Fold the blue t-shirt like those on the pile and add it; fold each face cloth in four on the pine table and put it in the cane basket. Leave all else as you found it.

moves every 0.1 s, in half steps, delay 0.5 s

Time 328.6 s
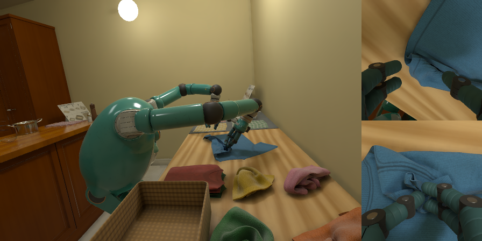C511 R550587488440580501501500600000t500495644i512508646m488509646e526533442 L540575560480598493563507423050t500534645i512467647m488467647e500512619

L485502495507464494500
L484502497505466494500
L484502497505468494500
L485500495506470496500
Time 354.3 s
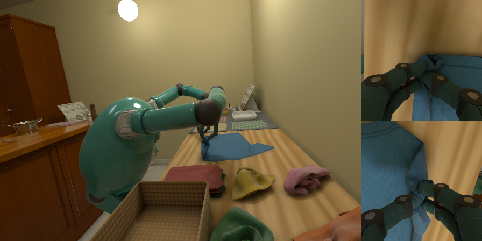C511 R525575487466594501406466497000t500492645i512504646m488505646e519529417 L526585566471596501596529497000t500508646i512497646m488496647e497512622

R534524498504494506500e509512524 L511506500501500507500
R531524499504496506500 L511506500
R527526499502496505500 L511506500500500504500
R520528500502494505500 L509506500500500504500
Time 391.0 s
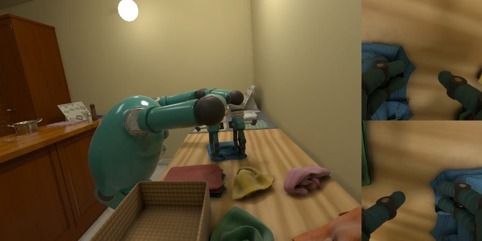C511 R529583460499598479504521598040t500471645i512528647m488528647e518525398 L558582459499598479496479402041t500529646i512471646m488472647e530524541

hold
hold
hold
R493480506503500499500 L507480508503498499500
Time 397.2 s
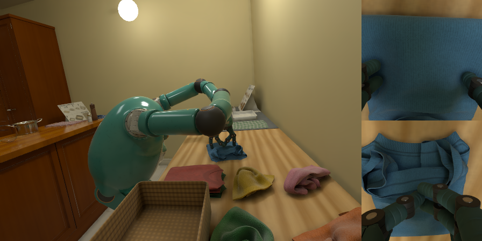C511 R542579477500598518400500503000t500495644i512504646m488504646e518532397 L546587499500600500600500496100t500559646i512442647m488442647e531509569

hold
Rt500501500 L500504500
L500504500
L500504500
Lt500500499
hold
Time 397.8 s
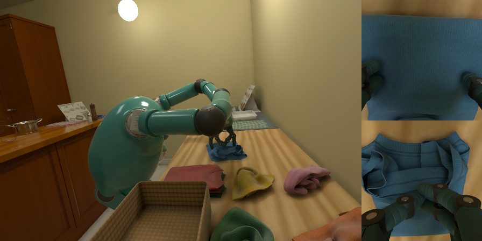C511 R542579477500598518400500503000t500495644i512503646m488504646e518532397 L546588499500600500600500497100t500559646i512442647m488442647e531509569

L500504500m500499499
hold
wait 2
L498504499
hold
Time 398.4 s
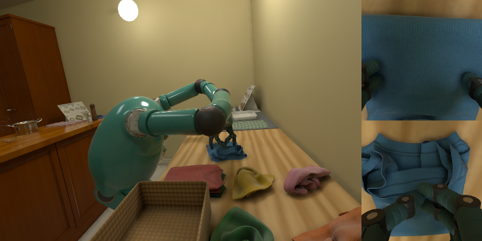C511 R542579477500598518400500503000t500495644i512503646m488504646e518532397 L546588499500600500600500496100t500559645i512442647m488442647e531510569

Lt500500501i500501500
hold
Lt500499501m500500501
hold
hold
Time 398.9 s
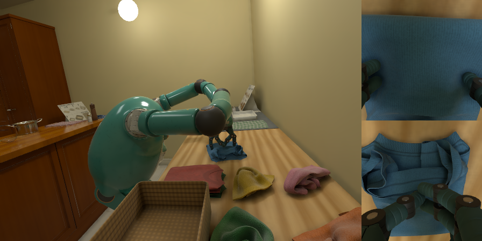C511 R542579477500598518400500503000t500495644i512503646m488504646e518532397 L545589499500600500600500497100t500559646i512442647m488442647e531510569

L500504500
hold
Li500499500
hold
Lt500499500
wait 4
R502500505t500497501i500503501m500503501 Lm500500499
R502500510t500484502i500516502m500515502
R501502512t500476502i500526501m500523501
R503502512503500499500t500472501i500528500m500528500 Lm500499500
R502502514i500520499
R502504514
R503504512502500501500t500496499
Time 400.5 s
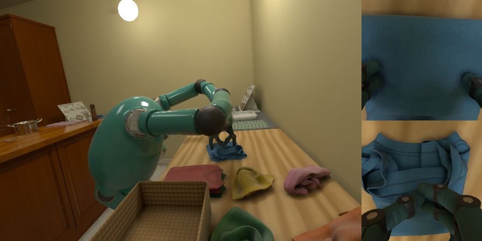C511 R542579478500598518400500503000t500494644i512505646m488505646e519532398 L546589499500600500600500497100t500559646i512442647m488442647e531510569

R501506512504500500500
R501506507
R500506504
R500510504 Li500501500
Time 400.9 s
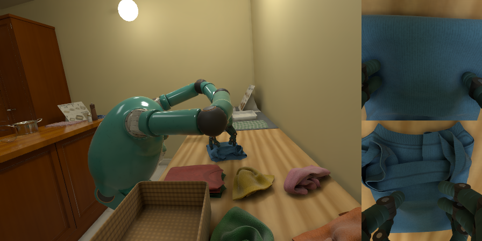C511 R542579480501598519400500503050t500466646i512533647m488533647e520533400 L546589499500600500600500497100t500559646i512442647m488442646e531510569

R500512504
R501514503e500500500 Lm500500501
R501514503 Lt500499499
R501514503
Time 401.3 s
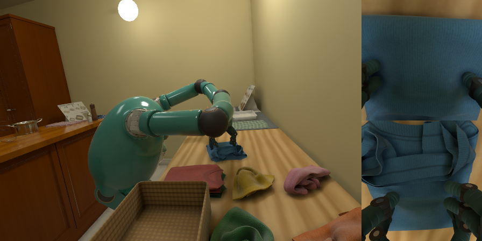C511 R543580483501598521400500503055t500463645i512535647m488535647e521534400 L546589499500600500600500497100t500559646i512442647m488442646e531510569

R499516502
R500516500 Li500500501
R500516500 L500504500t500500501
R500514500
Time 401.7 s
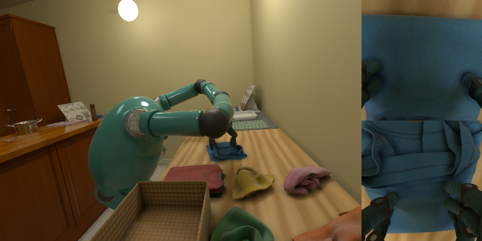C511 R543583483501598521400500503055t500463645i512536647m488535647e521535401 L546589499500600500600500497100t500559646i512442646m488442647e531510569

R500510500
R500506500
Li500500499
Lm500500499
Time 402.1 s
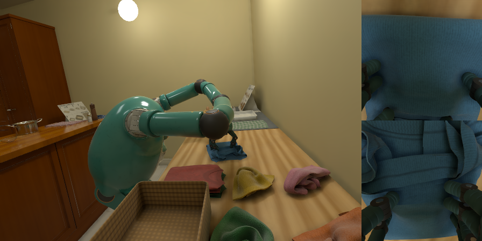C511 R543586484501598521400500503055t500463645i512536647m488535647e521537401 L546589499500600500600500497100t500559645i512442647m488442647e531510569

hold
hold
hold
R501500494
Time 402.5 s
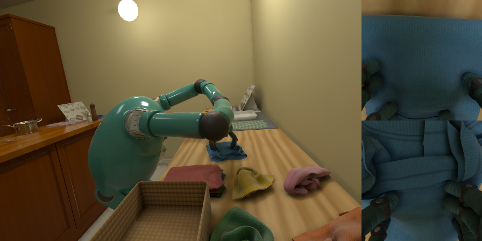C511 R543588484501598521400500503055t500463645i512535647m488535647e521538401 L546589499500600500600500497100t500559645i512442647m488442647e531510569

R499500487
R499502482
R500502480
R501500478 Lm500500501
R499500478 Li500500501
R499500473500502500500
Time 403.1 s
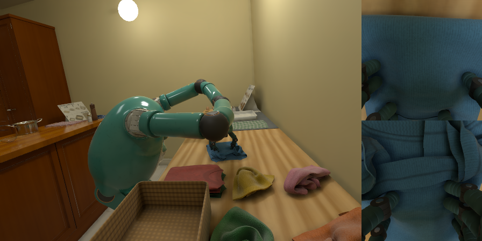C511 R542588483501598521400500503055t500463645i512535647m488535647e520537400 L546589499500600500600500497100t500559645i512442646m488442646e531510569

R500500471
R500500471
R499500469
R499500469
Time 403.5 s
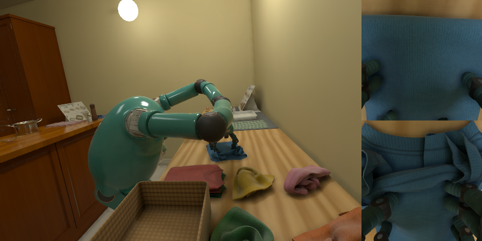C511 R542588479501598521400500503055t500463645i512535647m488535647e517537396 L546589499500600500600500497100t500559645i512442646m488442646e531510569

R499500469
R499500469
R500500471
R501498474
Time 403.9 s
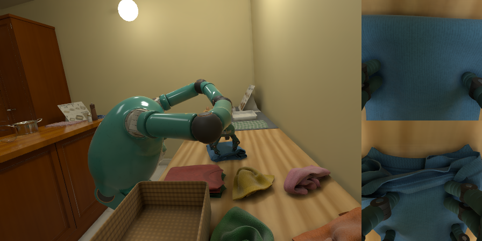C511 R542588472501598521400500504055t500463645i512535647m488535647e512536391 L546589498500600500600500496100t500559645i512442647m488442647e531510569

R500496476 Li500500499
R499490478
R499486482 Lm500500499
R500484485
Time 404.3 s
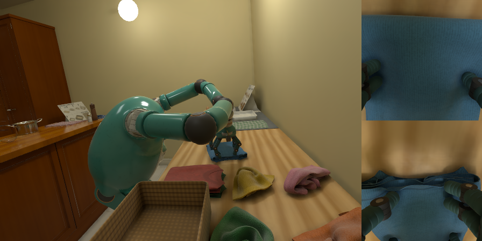C511 R542588465501598521400500504055t500463645i512535647m488535647e507534386 L546589498500600500600500496100t500559645i512442647m488442647e531510569

R499482487
R499482488e490484493
R500486491e492486494
R501492494e495494498 Li500500501
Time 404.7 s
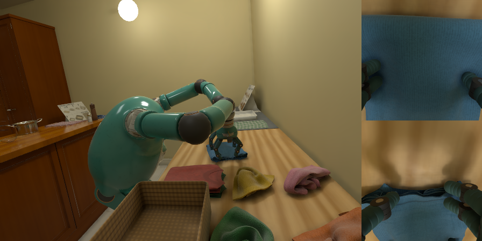C511 R542587460501598521400500504055t500463645i512535647m488535647e504532384 L546589498500600500600500497100t500559645i512442646m488442647e531510569

R501498498e498498499 Lm500500501
hold
hold
R500498500 L500504500500508500500
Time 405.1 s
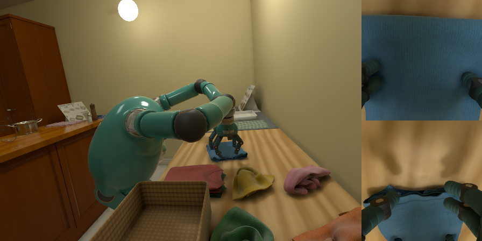C511 R541583457501598521400500504055t500463645i512535647m488535647e501529382 L546589498500600500600500497100t500559645i512442646m488442646e531510569

R500494500497500501500 L500504500500518500500
R502492501496502500500 L499504502500522500500
R502492501496502500500 L501504503500524500500
R502492501496502500500 L502504501500526500500
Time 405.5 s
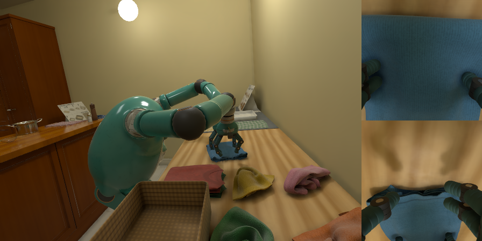C511 R542582457501598520400500504055t500463645i512535647m488535647e501529382 L546589499500600500600500497100t500559645i512442647m488442647e531510569

R502492501496504500500 L500504500500528500500
R503492499496504500500 L500504500500528500500
R503490499495502502500 L500504500500530500500
R504490500495502502500 L500504500500532500500
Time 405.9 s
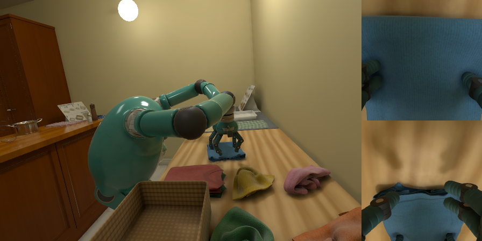C511 R542580457501598518400500505055t500463645i512535647m488535647e503528383 L546589499500600500598500479100t500559645i512442647m488442647e531511569

R504490500494504499500 L500504500500534500500
R505490498494504499500 L500504500500536500500i500501500
R506490501493502501500 L499504502498536499500t500500501
R509492500493504501500 L501504503498536499500
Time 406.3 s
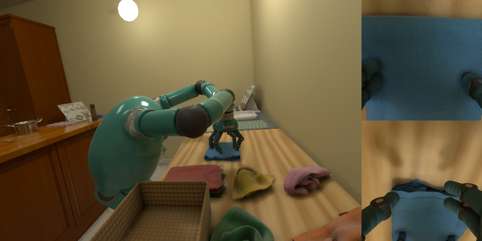C511 R542579457501599514400500507055t500463645i512535647m488535647e504528385 L546589498500600500592500462100t500559645i512442647m488442647e532512570

R509492500493504501500 L502504501500536500500
R509492500493504501500 L500504500500538500500
R510492498493504501500 L500504500500538500500t500500499
R510494498493504501500 L502504501500538500500
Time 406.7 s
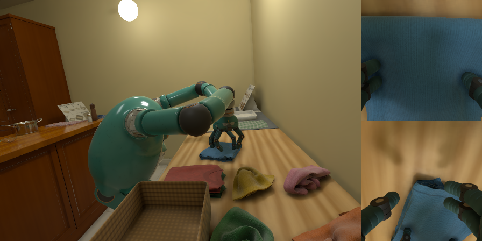C511 R543576457501600510400500510055t500463645i512535647m488535647e507527387 L545589498500600500580500440100t500559646i512442647m488442647e532513570

R509494500494502499500 L502504501500538500500e499498502
R509496500496502500500 L500504500498536499500
R510496498497502501500 L500504500498536499500i500500499m500500499
R513496499 L502504501500536500500t500501500
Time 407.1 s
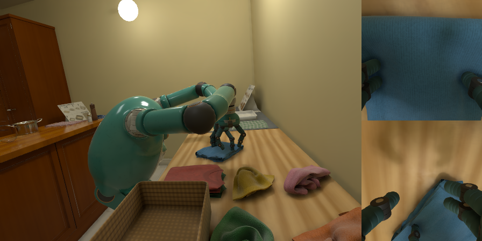C511 R545575456500600504401500513055t500463645i512535647m488535647e510527389 L545589498500600500561500420100t500559646i512442647m488442647e532515570

R514496502 L502504501500534500500
R516498503 L500504500498532499500
R516498503 L500502500498532499500
R516498503 L502502501500530500500i500500501m500500501
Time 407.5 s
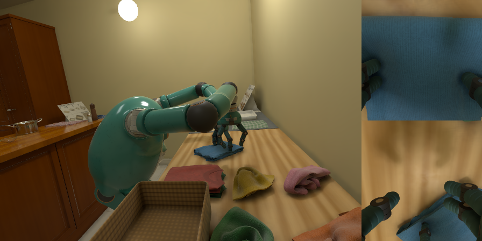C511 R547574456500600501401500515055t500463645i512535647m488535647e512527391 L545589498500600500537500407100t500559645i512442646m488442647e533515571

R518498504 L502504501500528500500
R516500503 L501504503500526500500
R514500502 L499504502500526500500
R514500502 L500504500498524499500
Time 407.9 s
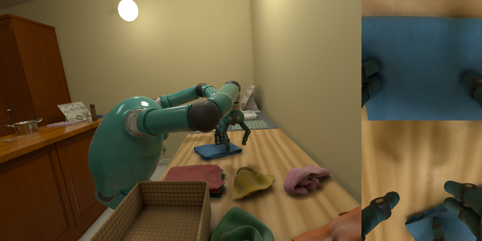C511 R551573456500600501401500515055t500463645i512535647m488535647e514527393 L545589498500600500514500401100t500560645i512442646m488442646e533516571

R513500501 L500504500498520499500t500499500
L502504501500512500500i500501501
R502500501
Lt500500501
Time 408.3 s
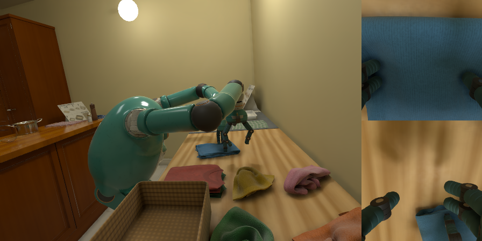C511 R554573457500600501401500515055t500463645i512535647m488535647e516528395 L545589499500600501494501400101t500560645i512442646m488442647e533517571

hold
Li500501500
hold
hold
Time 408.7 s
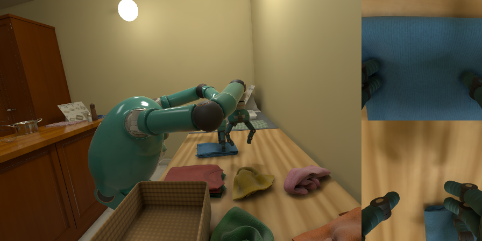C511 R556573457500600501401500515055t500463645i512535647m488535647e516528396 L545589499500600501485501401100t500559645i512442647m488442647e533517571

hold
Lt500500499
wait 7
Li500501499
hold
Lt500500501
hold
Li500500501
Lt500499500
hold
hold
hold
hold
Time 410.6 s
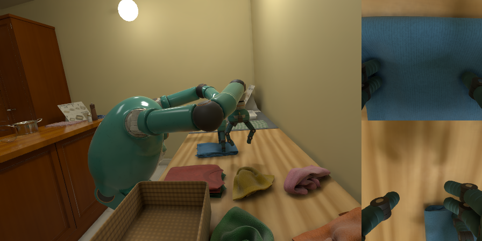C511 R556573457500600501401500515055t500463645i512535647m488535647e516528396 L545589499500600501485501401100t500559646i512442647m488442647e533517571

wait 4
R499500502t500502500i500498500m500498500 L503492499t500498500i500503500m500502500
R498500504t500503500i500497500m500497500 L504480500t500489500i500511500m500511500
R500502504498500499500t500510499i500492499m500492499 L504472500t500489500i500512500m500512500
R499502506t500503500i500497500m500497500 L504468500t500491500i500512500m500512500
R498502505t500499500i500501500m500501500 L506472501t500495500i500512500m500512500
R498502505500502500500 L506478501500496500500t500496500i500512500m500512500
R497504507i500502500 L504484502500486500500t500495500i500511500m500511500
R498504510 L505488504500476500500t500493500i500505500m500505500
